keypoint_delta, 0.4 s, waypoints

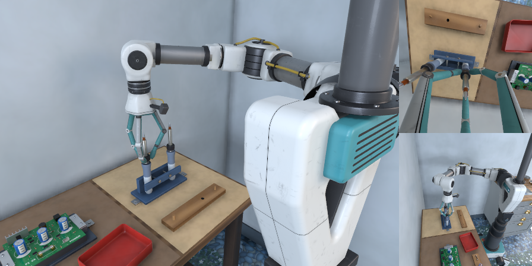R -159 422 704, 0 100 0, -89 0 -45, 21, tips 0 -17 199, 15 9 199, -15 9 199. Base. Camera 564, 0 44 90, 100 -1 0

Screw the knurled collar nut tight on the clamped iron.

R500498500503500503497500497t500498500i501501500m499500500 B500500500
